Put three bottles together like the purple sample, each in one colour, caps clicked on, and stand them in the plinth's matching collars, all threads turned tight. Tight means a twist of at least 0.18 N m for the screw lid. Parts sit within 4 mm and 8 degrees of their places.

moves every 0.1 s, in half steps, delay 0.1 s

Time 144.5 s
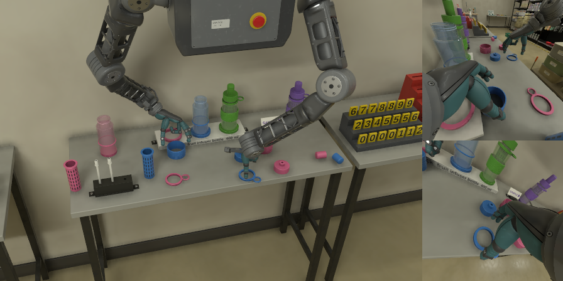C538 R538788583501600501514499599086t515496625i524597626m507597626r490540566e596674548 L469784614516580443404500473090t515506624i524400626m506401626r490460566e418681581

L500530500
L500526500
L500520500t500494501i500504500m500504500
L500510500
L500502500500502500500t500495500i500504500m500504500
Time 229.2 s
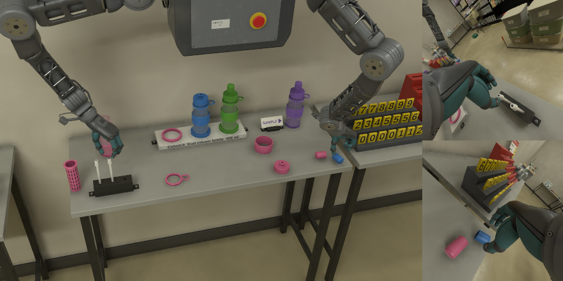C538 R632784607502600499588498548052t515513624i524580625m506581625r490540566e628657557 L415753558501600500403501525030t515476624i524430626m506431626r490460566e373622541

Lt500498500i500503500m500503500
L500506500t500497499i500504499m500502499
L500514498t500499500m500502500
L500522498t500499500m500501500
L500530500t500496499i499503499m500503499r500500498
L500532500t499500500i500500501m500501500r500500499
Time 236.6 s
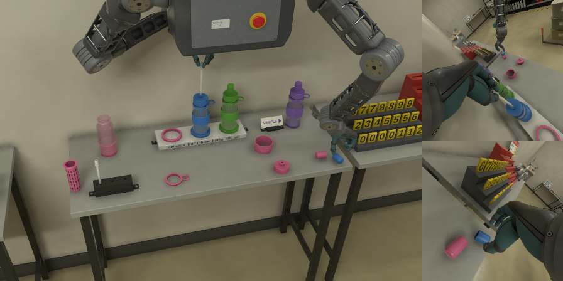C538 R632784607502600499588498548052t515513624i524580625m506581625r490540566e628657557 L493711644500600499400500504004t515465624i524447626m506445625r490459561e407673585

hold
R500510500t500502500i500499500m500499500 L496510501t499491498i499503499m500506498r500500499
R500522500t500507500i500497500m500497500r500500498 L493520504t499490497m500506497r500499498
R500536500t500505500i500495500m500495500r500500499 L493530504i499503499m500507497r500499497
R500542502t500504500i500495500m500495500 L495540503
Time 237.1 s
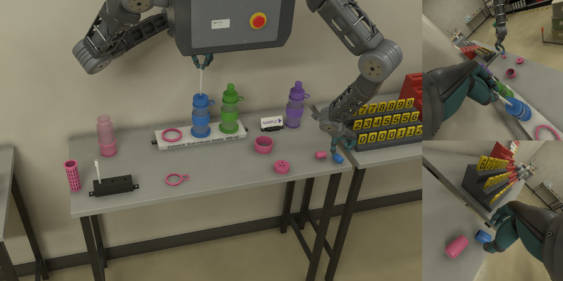C538 R632787607502600499588499548046t515517624i524578625m506579625r490540565e625660558 L492715644500600499400500504003t515465624i524448625m506445626r490458559e407673585

R500538500i500499500m500499500 L498556501r500499498
R500528500t500507499i500497499m500497499r500500499 L498566500
R500514500t500504500i500495500m500495500r500500501 L500570498
Rt500504500 L500570500
Rt500503500i500496500m500496500 L500562500
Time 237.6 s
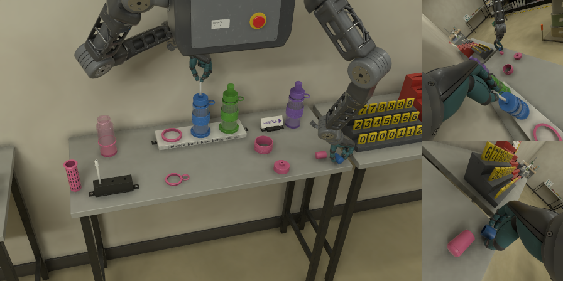C538 R631795607502600499588499548035t515523624i524573625m506573625r490540565e622665560 L492729644500600499400500504003t515465624i524448625m506445626r490457557e409676582

Rt500503500i500495500m500495500 L500554500
Rt500503500i500495500m500495500 L500538500
Rt500503500i500495500m500495500 L500522500t499493498i500502499m500505497r500500499
Rt500502500i500499500m500499500 L500510500t500498499i500501499m500502499r500500499
Rt500507498i499498499m500498499r500500498 L500504500t500501500i500499500m500499500r500500501
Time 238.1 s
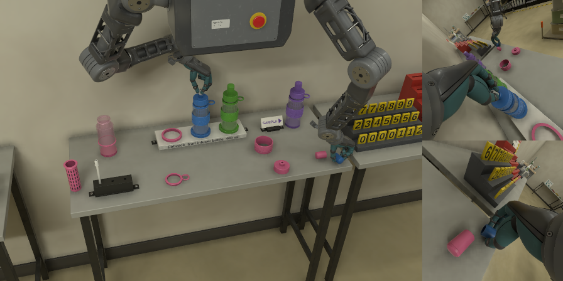C538 R632795607502600499588498548027t515525625i524567626m506567626r490540566e622665560 L492742645500600499400500504003t515465624i524448625m506445626r490457556e412678581

Rt501512497i499496499m500496498r500500497 Lt500503500i500496500m500497500r500500501
R500498500t501513497i499494499m500495498r500500497 L500498500t500505500i500494500m500495500
R500484500t501512497i499493498m499493498r500500497 L500484500t500512500i500483500m500485500r500502504
R498468501498498500500i499492498r500500497e525472498 L494468499t500505500i500491500m500492500r500502506
R484450507494488499500r500500497 L473456492t500514500i500484500m500485500r500502507
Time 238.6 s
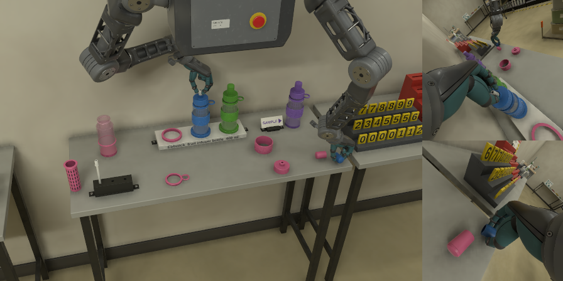C538 R631792607502600499588498548025t515527624i523567625m506567625r490541562e624662559 L492740644500600499400500504023t515474624i524436625m506435626r490458559e411677581

R466440513491478496500m500494498r500500497 L448452484t500522500i500478500m500479500r500501505
R452446514488472491500 L422466474t500522500i500477500m500478500
R447456517486470489500i500493498r500501497 L406486470500502500500
R445464518488468489500 L399498466500504500500t500505500r500500501
R446470518488468489500 L399502466500504500500
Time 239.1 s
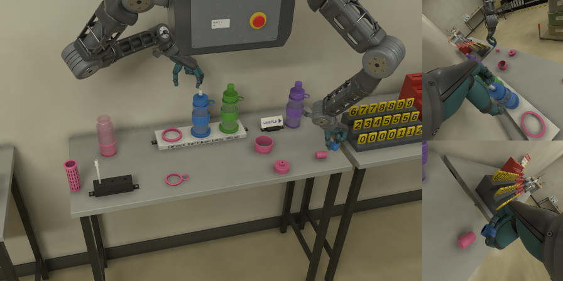C538 R623779610509599491576499565025t515527624i524566625m506567625r490541558e630656560 L476732639500600500400500505071t515497625i524411625m506411626r490460565e399671573

R446474518488468489500r500501499e510502521 L401506467498504500500
R445474518489468487500e505506522 L400508469498506500500
R445476516489468485500e500510516 L400508469500508500500
R445478516491468486500 L399512466500508502500
R447478517493468486500 L401514467498508501500
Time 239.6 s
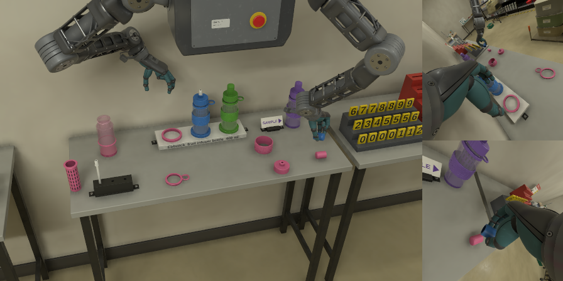C538 R607771615527595486550499586025t515527624i524566625m506566625r490542556e631657565 L446733629501600500401501511074t515498625i524409625m506409626r490460566e384656559

R447478517493468484500 L401518467498508500500
R443478514493468484500 L400520469500508500500
R441478515493468484500 L401522467500508502500
R443476516496468483500 L404524470500508502500
R443476514498468483500 L404530470500508500500
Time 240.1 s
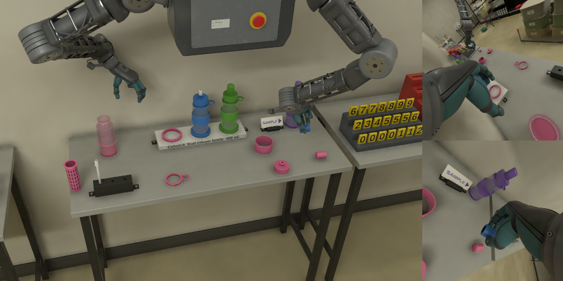C538 R594765619542590490525499597025t515527624i524566625m506566625r490542556e629662567 L422738621500600499402501518074t515498625i524409625m506409626r490460566e380647554

R443476514498470483500 L410534471500508500500
R443476514498470483500 L422538474500508500500
R442474513500468482500e482522516 L448536484
R442474513502468482500 L476530490
R441472515502468482500 L492516498
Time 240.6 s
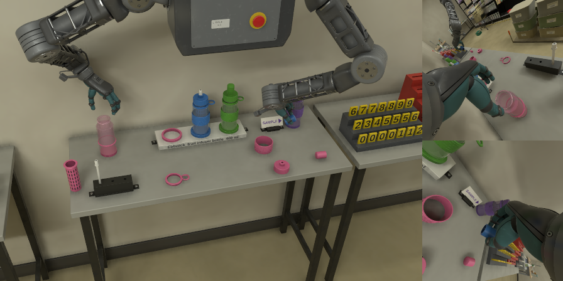C538 R578758623558581504495499600025t515527624i524566625m506566625r490542556e624668570 L400747614501600499403501524074t515498625i524409625m506409626r490460566e379647553

R440472513502468482500
R438472512504468482500 L500500500
R436470510506470483500
R436470510506470483500
R436470512506468483500
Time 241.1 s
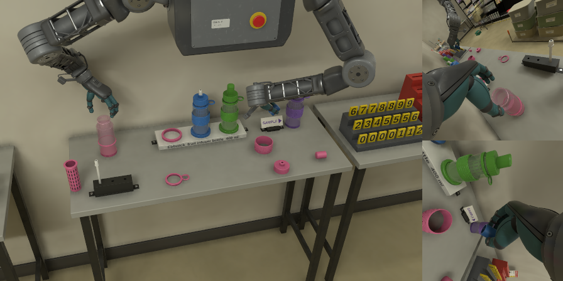C538 R562749628567570526465499594025t515527624i524566625m506566625r490542556e618673572 L399749613501600499403501524074t515498625i524409625m506409626r490460566e380648553

R438472512508468483500
R438474512510470484500
R438476510512470484500
R438476510512470484500
R438476510512470484500e482516523
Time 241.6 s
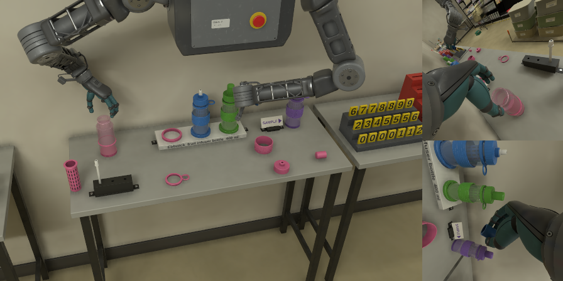C538 R544741632566556551440499580025t515527624i524566625m506566625r490542556e611678575 L399749613501600499403501524074t515498625i524409625m506409626r490460566e380648553

R438478510513468487500
R438480510515468487500
R440482511515470487500
R440482511515470487500
R440482511517470490500
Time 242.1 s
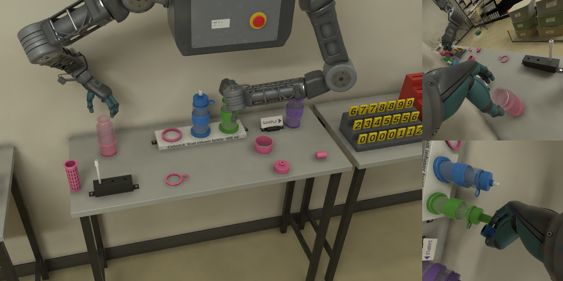C538 R525734636552537577418499557025t515527624i524566625m506566625r490542556e605683582 L399749613501600499403501524074t515498625i524409625m506409626r490460566e380648553

R440484511519470490500
R442484511518470492500
R442488511518468492500
R442490511518468492500
R442492513520470494500
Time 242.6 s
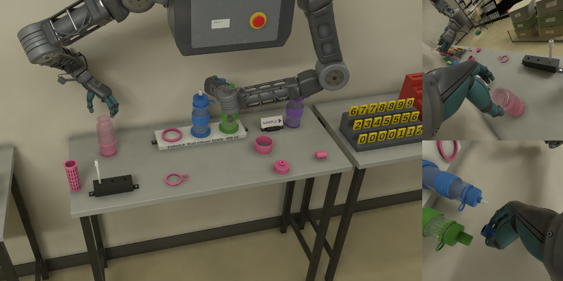C538 R510729638532520592406499533025t515527624i524566625m506566625r490542556e602685588 L399749613501600499403501524074t515498625i524409625m506409626r490460566e380648553

R442496511519470496500
R444506512517472498500
R450518513517474498500
R465526508513480499500
R483526504506490499500
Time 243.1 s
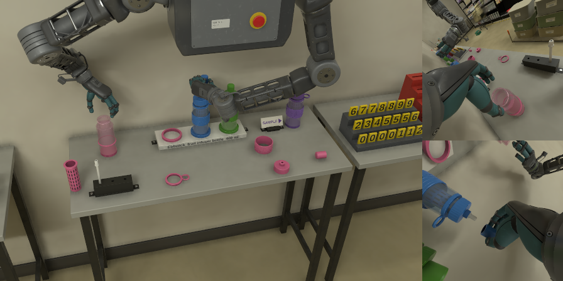C538 R492730642505500600400500505025t515527624i524566625m506566625r490542556e595687598 L399749613501600499403501524074t515498625i524409625m506409626r490460566e380648553

R494518501
hold
hold
hold
R502516500t502520494i498490497m500490496
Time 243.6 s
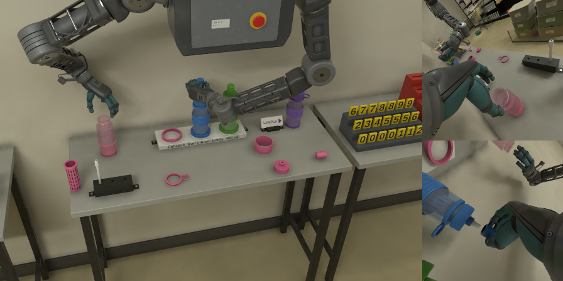C538 R490733642502499600400500502025t515527624i524566625m506566625r490542556e593688599 L399749613501600499403501524074t515498625i524409625m506409626r490460566e380648553

R504528501498500500500t503529489i497485495m499486493
R501524502491498496500t503530489m499485493
R499516506482500490500i498484495r500501500
R496512507476500488500m500486494
R495510505478500489500
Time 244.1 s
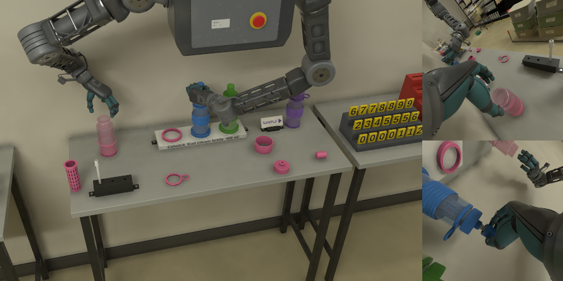C538 R491738643502508600400505502023t516527624i523566625m506566625r490543556e593688598 L399749613501600499403501524074t515498625i524409625m506409626r490460566e380648553

R499506504487500493500
R500502502
R500500500498500500500
hold
hold
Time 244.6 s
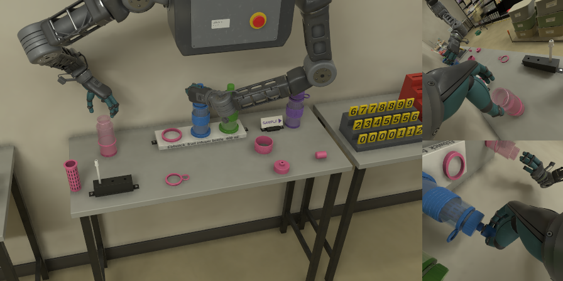C538 R490740644503516599400510501023t516527624i523566625m507566625r490543556e594687597 L399749613501600499403501524074t515498625i524409625m506409626r490460566e380648553

R500500502
R497500503
R497502503
hold
R500502498
R503502497
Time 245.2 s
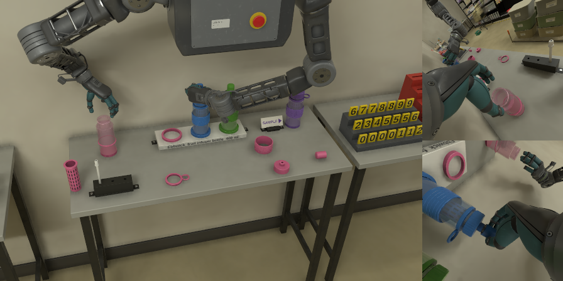C538 R490740644503516599400510501023t516527624i523566625m507566625r490543556e594687598 L399749613501600499403501524074t515498625i524409625m506409626r490460566e380648553

R503504495
hold
R501502496503500503500
R503504497506500508500
R502506499514500509500
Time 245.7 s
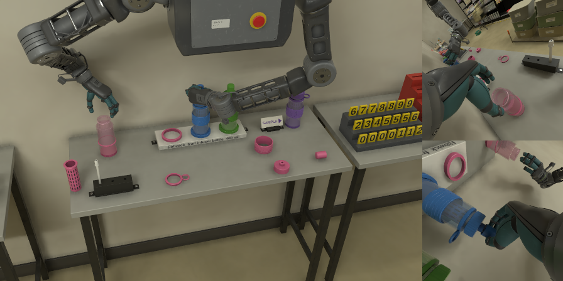C538 R490741643503515599400509501023t516527624i523566625m507566625r490543556e594687597 L399749613501600499403501524074t515498625i524409625m506409626r490460566e380648553

R502508499518500510500
R500508498518500510500
R500508500516500510500
hold
hold
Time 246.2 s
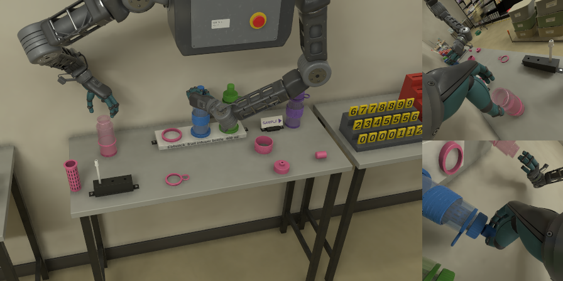C538 R491742643502501600400499502023t516527624i523566625m507566625r490543556e589689599 L399749613501600499403501524074t515498625i524409625m506409626r490460566e380648553

R500500500500500500500
hold
R500502500t503535485i498482493m499484493
R500508500501500502500t505545477i497476491m498478490
R500514500501500506500t506546475i497476490m498477489
